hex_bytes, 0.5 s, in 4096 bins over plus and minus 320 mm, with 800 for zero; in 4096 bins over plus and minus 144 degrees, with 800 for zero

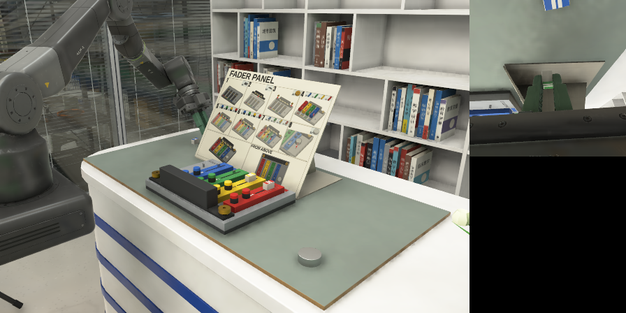R -98 389 1327, 40 84 -37, 68 0 73, 13. Base. Camera 465, 0 34 94, 100 1 0

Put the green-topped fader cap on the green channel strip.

77E6217858407FC85FFF6800800800
